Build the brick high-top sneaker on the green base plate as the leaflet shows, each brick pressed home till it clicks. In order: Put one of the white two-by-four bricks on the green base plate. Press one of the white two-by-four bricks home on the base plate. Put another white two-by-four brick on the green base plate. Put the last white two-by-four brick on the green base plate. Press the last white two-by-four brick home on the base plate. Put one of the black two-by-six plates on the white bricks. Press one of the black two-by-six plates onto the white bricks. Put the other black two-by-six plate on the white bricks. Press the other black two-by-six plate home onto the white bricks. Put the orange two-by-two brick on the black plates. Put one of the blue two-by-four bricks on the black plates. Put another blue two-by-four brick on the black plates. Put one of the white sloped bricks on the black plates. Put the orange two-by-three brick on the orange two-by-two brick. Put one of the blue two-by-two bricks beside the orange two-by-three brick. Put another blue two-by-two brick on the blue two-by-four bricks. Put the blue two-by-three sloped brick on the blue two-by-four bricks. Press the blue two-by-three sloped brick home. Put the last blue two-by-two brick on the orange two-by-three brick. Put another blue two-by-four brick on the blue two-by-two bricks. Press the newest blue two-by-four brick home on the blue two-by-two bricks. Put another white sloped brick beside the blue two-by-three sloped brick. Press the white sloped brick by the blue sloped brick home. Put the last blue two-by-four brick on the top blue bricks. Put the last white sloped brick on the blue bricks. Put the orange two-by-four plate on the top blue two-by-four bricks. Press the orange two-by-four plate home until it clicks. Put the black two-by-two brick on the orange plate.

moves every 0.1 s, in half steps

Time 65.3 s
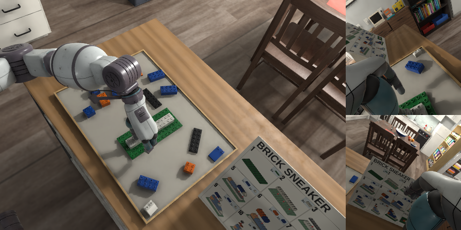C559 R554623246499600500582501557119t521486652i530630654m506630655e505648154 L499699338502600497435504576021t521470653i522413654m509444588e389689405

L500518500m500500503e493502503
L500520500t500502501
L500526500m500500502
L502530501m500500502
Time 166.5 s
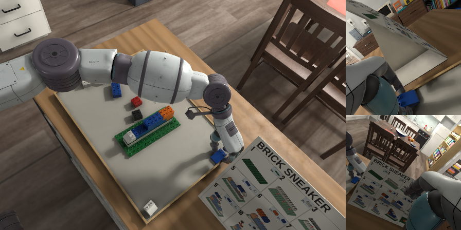C559 R553623246499600500582501557119t521486652i530630654m506630655e505648154 L567706334503600497435504576014t522466653i523416655m508446593e441646369

L499502502t500501500i500502499
L499470502t500493498i501511497m500500498
L499432502t501483495i503520494m500501496
L498404499t502474492i504525492e500444493
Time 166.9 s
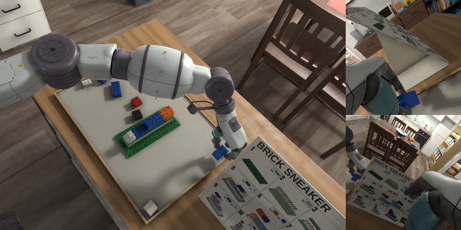C559 R554623246499600500582501557119t521486652i530630654m506630655e505648154 L567697335503600497435504576012t521465653i523419654m509446590e440642369

L497404498m500500496
L498404499m500500496
L502408501m500500496
L502408501m500500496e504452481
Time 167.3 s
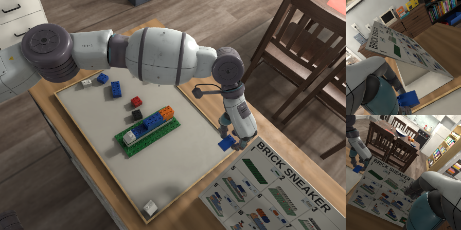C559 R554623246499600500582501557119t521486652i530630654m506630655e505648154 L567677335503600497435504576012t521465653i523419654m509446585e441632367

L500406500e504448476
L498404499t504475493m500500496e504452473
L498404499e506456470
L500408500m500500497e512460462
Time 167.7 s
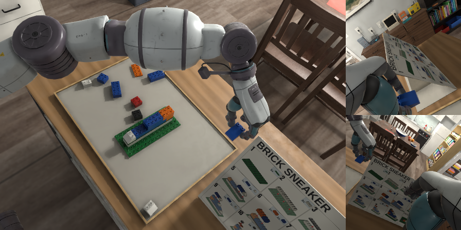C559 R553623246499600500582501557119t521486652i530630654m506630655e505648154 L567656335503600497435504576011t522464653i523419654m509446581e441622361

L499414502m500499498e507462466
L486450503e490474500
L468488507e470484545
L441516515e439490589
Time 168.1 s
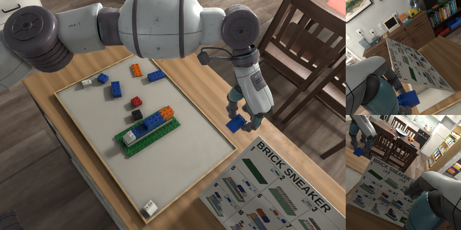C559 R554623246499600500582501557119t521486652i530630654m506630655e505648154 L562648335502600498435503576012t522464653i523419654m509445579e439616362

L418526521e419496612
L398534525e403498618
L389540524497502501500e397500609
L388546523
